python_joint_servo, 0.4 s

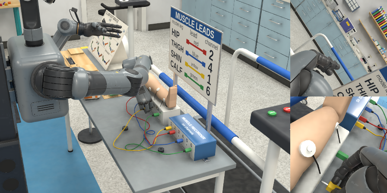R joints 77 1 -72 51 -125 94 -24, 541 140 51, 20 31 -93, 6 -95 -30, 6, tips 17 36 123, 25 60 124, 6 59 124, -14 43 57. L joints -14 24 47 132 -98 63 -111, 442 331 390, 60 -80 -2, -78 -59 21, 96, tips 17 13 122, 29 -106 123, 6 -107 125, -18 -107 121. Torso joints 658. Base. Camera -83 -1361 941, 34 82 -46, 93 -38 0
right.servo_j([1.336, 0.020, -1.261, 0.885, -2.179, 1.648, -0.427])
right.gripper.move(0.006)
right.move_thumb(0.017, 0.036, 0.123)
right.move_index(0.025, 0.060, 0.124)
right.move_middle(0.006, 0.059, 0.124)
right.move_ring(-0.014, 0.043, 0.057)
left.servo_j([-0.240, 0.421, 0.823, 2.301, -1.708, 1.101, -1.939])
left.gripper.move(0.096)
left.move_thumb(0.017, 0.013, 0.122)
left.move_index(0.029, -0.106, 0.123)
left.move_middle(0.006, -0.107, 0.125)
left.move_ring(-0.018, -0.107, 0.121)
torso.move(0.658)
base.move(0.000, 0.000, 0.000)

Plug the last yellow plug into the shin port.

right.servo_j([1.345, 0.006, -1.257, 0.840, -2.182, 1.631, -0.452])
right.gripper.move(0.000)
right.move_thumb(0.023, 0.072, 0.104)
right.move_index(0.023, 0.039, 0.115)
right.move_middle(0.006, 0.039, 0.114)
right.move_ring(-0.013, 0.043, 0.057)
left.servo_j([-0.239, 0.422, 0.821, 2.298, -1.709, 1.100, -1.939])
